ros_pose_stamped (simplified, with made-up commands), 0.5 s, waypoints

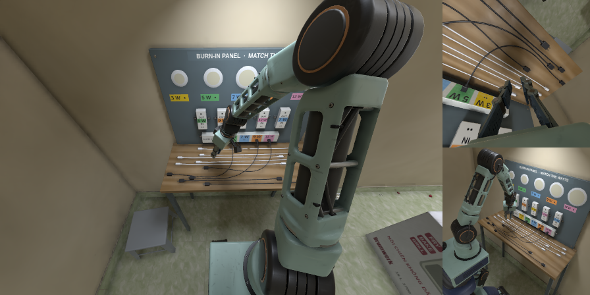R 496 148 125, 22 27 -94, -78 62 0, 26. Base. Camera 0 133 684, 69 -1 -72, -2 -100 0
pose: {position: {x: 0.4963, y: 0.1483, z: 0.1247}, orientation: {x: -0.427, y: 0.887, z: 0.077, w: 0.161}}
gripper: {position: 0.0260}
base: {forward: 0.0000, left: 0.0000, turn_left: 0.000}

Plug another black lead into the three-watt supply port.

pose: {position: {x: 0.4148, y: 0.3254, z: 0.0723}, orientation: {x: -0.670, y: 0.717, z: 0.131, w: 0.138}}
